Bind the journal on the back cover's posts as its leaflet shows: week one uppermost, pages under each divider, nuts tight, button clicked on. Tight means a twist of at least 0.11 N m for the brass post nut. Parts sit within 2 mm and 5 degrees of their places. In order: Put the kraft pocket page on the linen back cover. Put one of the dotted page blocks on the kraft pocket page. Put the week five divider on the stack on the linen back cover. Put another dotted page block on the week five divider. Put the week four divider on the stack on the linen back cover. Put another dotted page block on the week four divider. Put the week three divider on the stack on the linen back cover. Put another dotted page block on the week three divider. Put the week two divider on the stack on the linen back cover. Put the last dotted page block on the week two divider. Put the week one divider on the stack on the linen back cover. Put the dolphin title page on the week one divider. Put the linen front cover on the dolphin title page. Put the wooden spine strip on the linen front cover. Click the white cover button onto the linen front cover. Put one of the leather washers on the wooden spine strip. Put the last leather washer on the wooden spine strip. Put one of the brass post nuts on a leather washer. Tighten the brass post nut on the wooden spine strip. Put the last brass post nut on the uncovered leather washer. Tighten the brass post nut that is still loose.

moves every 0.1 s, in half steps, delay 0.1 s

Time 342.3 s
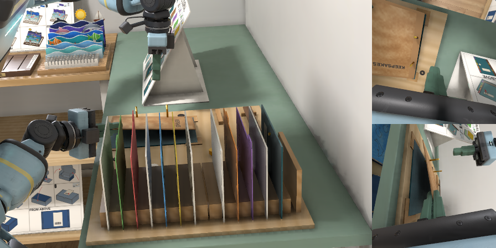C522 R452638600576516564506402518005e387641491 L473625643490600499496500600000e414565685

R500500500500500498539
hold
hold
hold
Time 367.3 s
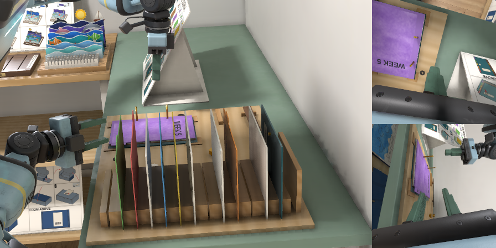C522 R443632584571503571489402515036e394641469 L473625643490600499496500600000e414565685

R495432462502478468500
R499424463504478468500
R501420465504476470500
R505420464502476469500
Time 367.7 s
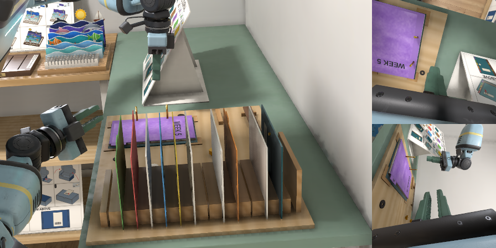C522 R443616576556486582465407509014e405636454 L473625643490600499496500600000e414565685

R509418465500478469500
R511418464500478469500
R514420462500478469500
R521426458497478470500
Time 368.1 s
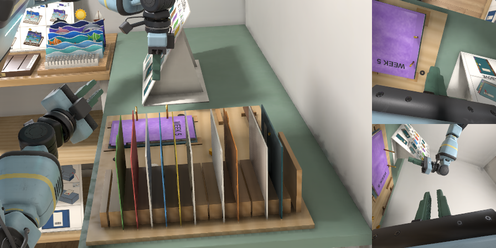C522 R445598567537476590443418501014e420625442 L473625643490600499496500600000e414565685

R526432455493478469500
R529442450491478469500
R529456441487478470500
R527472433483482471500
